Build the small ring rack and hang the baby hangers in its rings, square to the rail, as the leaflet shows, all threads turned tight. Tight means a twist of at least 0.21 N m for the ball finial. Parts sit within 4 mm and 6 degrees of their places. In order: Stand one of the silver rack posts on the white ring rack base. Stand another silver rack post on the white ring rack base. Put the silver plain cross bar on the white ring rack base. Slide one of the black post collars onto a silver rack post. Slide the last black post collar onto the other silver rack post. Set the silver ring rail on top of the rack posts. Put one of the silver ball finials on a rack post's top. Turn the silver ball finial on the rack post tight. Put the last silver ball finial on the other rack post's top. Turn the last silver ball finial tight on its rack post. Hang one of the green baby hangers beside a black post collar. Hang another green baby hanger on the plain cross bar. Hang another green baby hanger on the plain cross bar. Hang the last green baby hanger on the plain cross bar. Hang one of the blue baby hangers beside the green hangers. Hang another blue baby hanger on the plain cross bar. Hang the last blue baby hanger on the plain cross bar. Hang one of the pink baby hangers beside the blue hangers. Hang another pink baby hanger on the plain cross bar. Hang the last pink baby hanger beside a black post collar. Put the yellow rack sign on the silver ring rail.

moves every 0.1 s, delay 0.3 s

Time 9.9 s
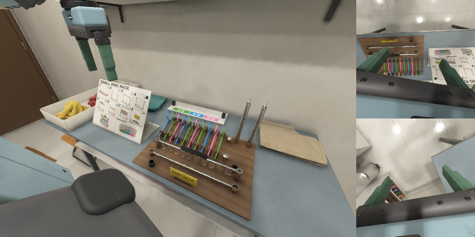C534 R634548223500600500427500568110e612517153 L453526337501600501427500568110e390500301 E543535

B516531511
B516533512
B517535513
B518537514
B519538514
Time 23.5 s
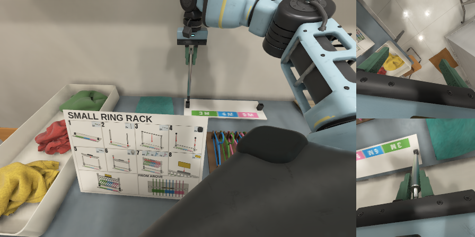C547 R514568395500600500400500506018e565521337 L384522200499600501420500440110e410495133 E463547

R499500497
R499502497
R500503498
R500505500
R500505500
R500505500
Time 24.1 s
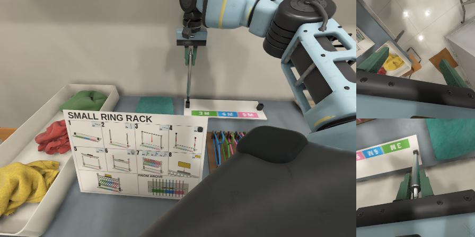C547 R514569394500600500400500506018e566521337 L384522200499600501420500440110e410495133 E463547

R500505500
R500505500
R500505500
R500505500
R500505500
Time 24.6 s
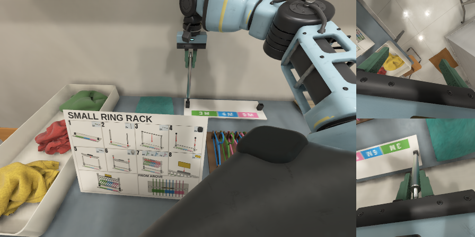C547 R514572394500600500400500506018e566523337 L384522200499600501420500440110e410495133 E463547

R500505500
R500505500501501500500
R500505500
R500505500
R500505501
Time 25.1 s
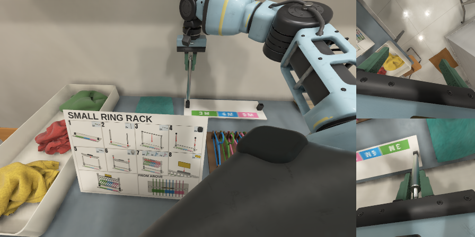C547 R514575394500600500400500506018e567524337 L384522200499600501420500440110e410495133 E463547

R500505501
R500505500
R500505500
R500504501
R500505501
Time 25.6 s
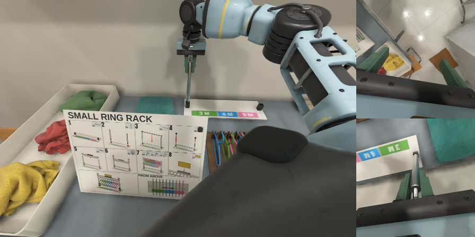C547 R514578394500600500400500507018e567525338 L384522200499600501420500440110e410495133 E463547

R500504500
hold
hold
hold
R500501501500500500524
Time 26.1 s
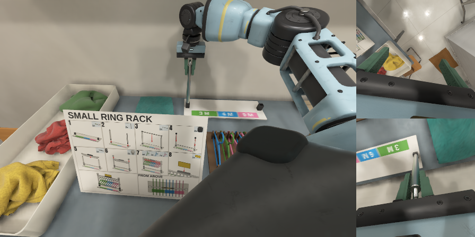C547 R514580394500600500400500507018e567526338 L384522200499600501420500440110e410495133 E463547

Re499496499
hold
hold
R500496500
R500489500
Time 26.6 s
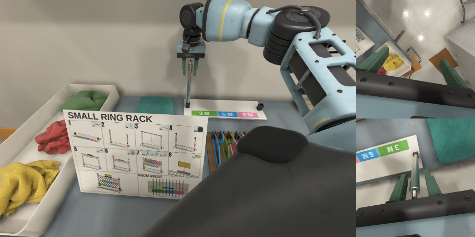C547 R514580394499600500400499507042e567525337 L384522200499600501420500440110e410495132 E463547

R500478500
R500466499
R499458499
R499456499
R501459494
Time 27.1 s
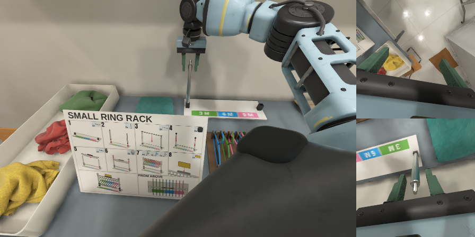C547 R514571394499600500400499506042e566522337 L384522200499600501420500440110e410495132 E463547

R505463486500498499500e507482493
R509471474500497499500e523483491
R514483461500496500500e539492492
R518495453499496501500e548500491
R520508449499495500500e549508490
